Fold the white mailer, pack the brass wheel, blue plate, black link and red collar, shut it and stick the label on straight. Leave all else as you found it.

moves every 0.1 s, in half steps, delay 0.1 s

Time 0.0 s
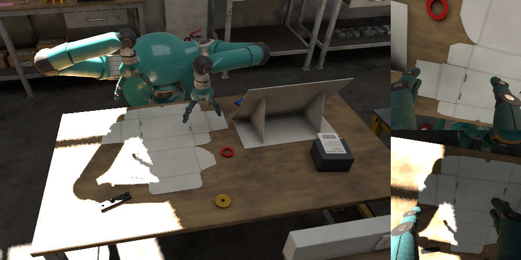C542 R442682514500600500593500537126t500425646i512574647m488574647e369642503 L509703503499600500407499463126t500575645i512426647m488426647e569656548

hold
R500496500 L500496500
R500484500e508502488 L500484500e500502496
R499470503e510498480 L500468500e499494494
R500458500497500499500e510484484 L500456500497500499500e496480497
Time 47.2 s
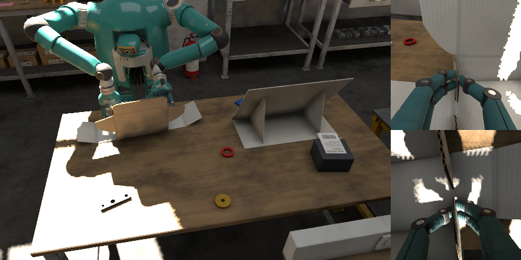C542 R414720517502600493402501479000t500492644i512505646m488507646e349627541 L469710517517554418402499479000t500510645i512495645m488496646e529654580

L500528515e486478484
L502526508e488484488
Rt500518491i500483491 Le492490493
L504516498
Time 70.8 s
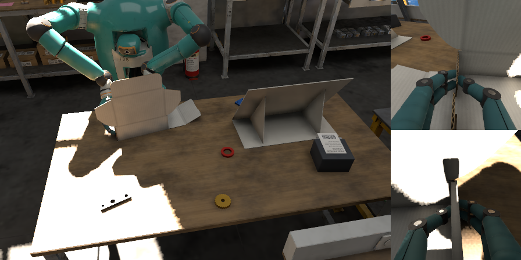C542 R420719498525568431406500465003t500490643i512510646m488511647e352628541 L467715524535546418408501461000t500509645i512495646m488495647e508645566

R500502500494498496500
R501498502t500518490
R501498502495500498500
hold
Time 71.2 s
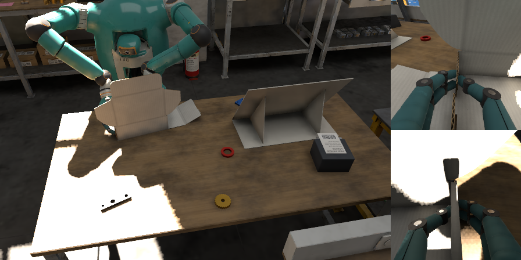C542 R420719498526568431406500465003t500490643i512510646m488510647e351627541 L467715524535546418408501461000t500509645i512495646m488495647e508645566

hold
hold
R502500499t500513494i500487495m500486494
R502498499t500504498i500496498m500496498
R504496498t500499500i500501500m500501500
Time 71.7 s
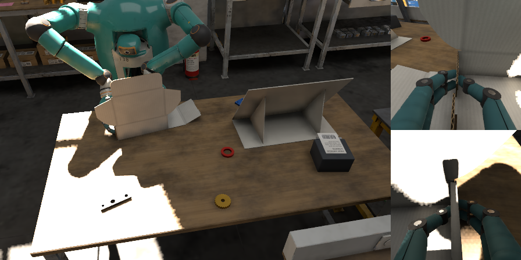C542 R420718498525567431406500466004t500489643i512510646m488510647e351627541 L467715524535545418408501461000t500509645i512495646m488495646e508645566

R502498499t500498500i500502500m500502500
R500500500t500497500i500503500m500502500
Rt500496500i500505499m500504499
Rt500488501i500511499m500512499
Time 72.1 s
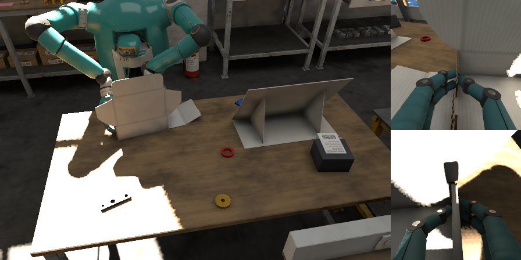C542 R420717498526566430406500465010t500486644i512513647m488514648e351626541 L467715524535546418408501462000t500509645i512495646m488495646e508645566

R499504498t500486501i500510500m500512499
Rt500486501i500507501m500507500
Rt500491501
Rt500495500
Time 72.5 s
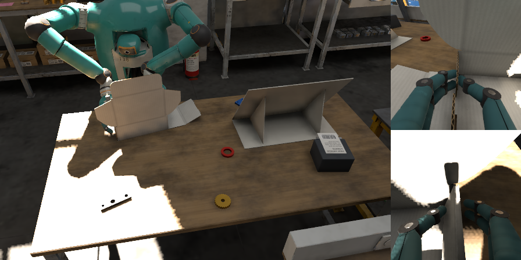C542 R420717498526566430406500465035t500472645i512523646m488524647e350627541 L467715524535546418408501461000t500509645i512495646m488495647e508645566

hold
R499506498t500500501
R499508498t500502501
Rt500503501
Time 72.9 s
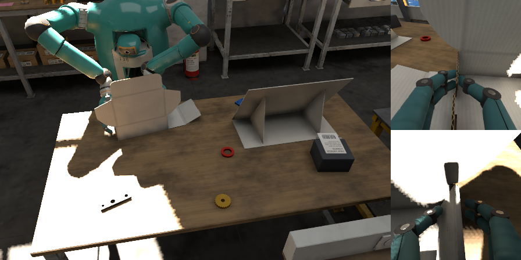C542 R420717498526566430406500465040t500467645i512524647m488524647e350627541 L467715524535546418408501461000t500509645i512495646m488495647e508645566

Rt500504500 Li500519490
Rt500505500
Rt500505499
Rt500505499
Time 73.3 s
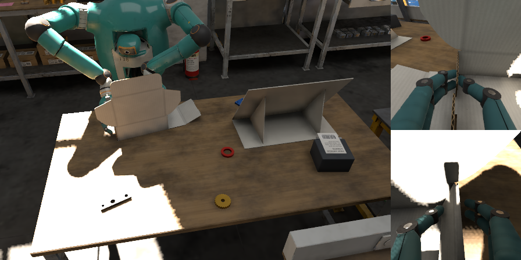C542 R420717498526566430406500465037t500469646i512524647m488524647e350627541 L467715524535546418408501461000t500509645i512495646m488495647e508645566

hold
Rt500504499
hold
hold
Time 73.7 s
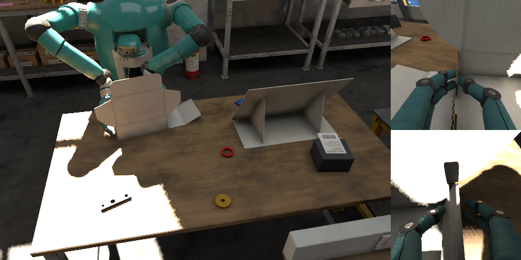C542 R420717498526566430406500465035t500472646i512524647m488524647e350627541 L467715524535546418408501461000t500509645i512495646m488495647e508645566

R502506499i500497500m500498500
R502510499t500501500i500494500m500495500
R499512498497500499500t500499500m500495500
R499512498t500499500i500494500m500495500
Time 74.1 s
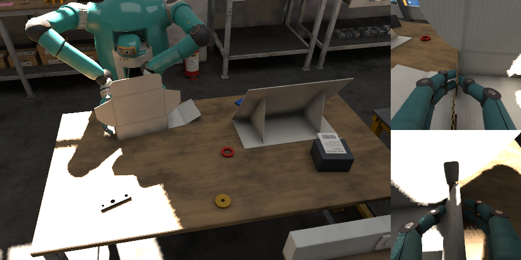C542 R420718498526566430406500465031t500474645i512522647m488522647e351628541 L467715524535546418408501461000t500509645i512495646m488495647e508645566

R500514500i500494500m500495500
R499516498i500494500m500495500
Ri500494500m500495500
R497514499i500499499m500495500
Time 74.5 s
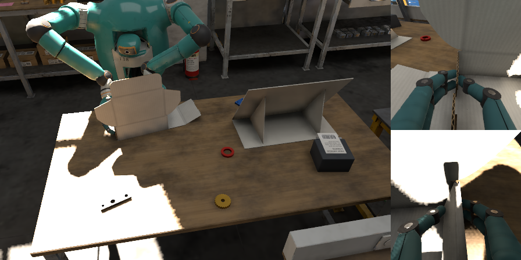C542 R420719498526566430406500465026t500472645i512515647m488516647e351629541 L467715524535546418408501461000t500509645i512495646m488495647e508645566

Rm500494500
R499516498t500506499i500494498m500496498
R499516498495498498500t500515495i500486495m500489495
R501516497t500524491i500480492m500483491e501514497
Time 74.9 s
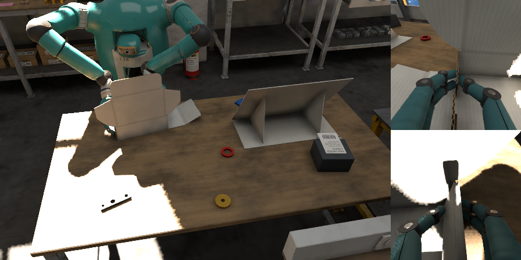C542 R420719498525567430406500466024t500473645i512514647m488514647e351628541 L467715524535546418408501461000t500509645i512496646m488495647e508645566

Rt500523491i500479491m500481491
R501514497t500520492i500478490m500480491
R501514497
hold
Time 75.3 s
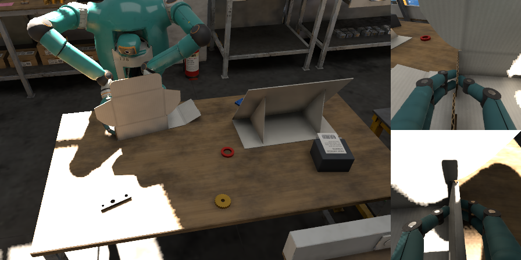C542 R420719498524567430406499466012t500482643i512511646m488512646e352628541 L467715524535546418408501461000t500509645i512496646m488495647e508645566

hold
R502508499496496495500t500515493i500480491m500482492
R500504500496496497500t500514494i500481492m500483493
R501500502495494503500i500482492m500484493
R503498501492494511500t500513494m500485493
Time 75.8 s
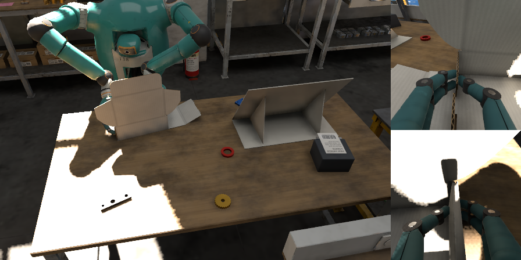C542 R420719498524567430406499467012t500482643i512511646m488511646e352627541 L467715524535546418408501461000t500509645i512496646m488495647e508645566

R505498502492496515500t500513495i500483493
R505498502491498513500m500487494
R505502502493498508500
R504506500497498504500i500483492
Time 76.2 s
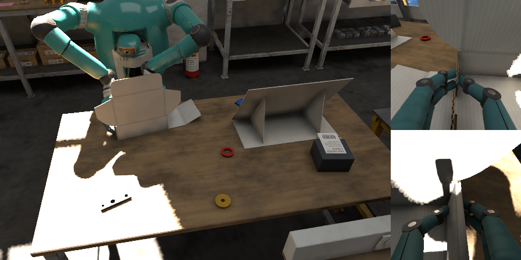C542 R420718498518566427407488466012t500481643i512511647m488510646e357626541 L467715524535546418408501461000t500509645i512495646m488495647e508645566

R503506501
hold
hold
R504506503
R503512501
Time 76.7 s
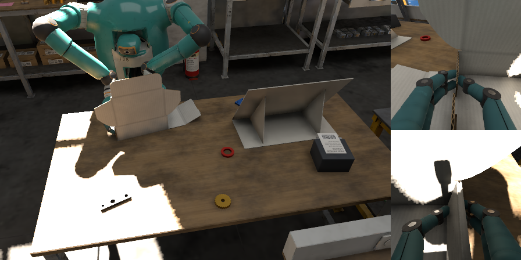C542 R420719498517566427407486466012t500481643i512511647m488509646e358627540 L467715524535546418408501461000t500509645i512495646m488495647e508645566

R503518501498498501500
R503522501
R503528501500498500500
R503532501i500484493
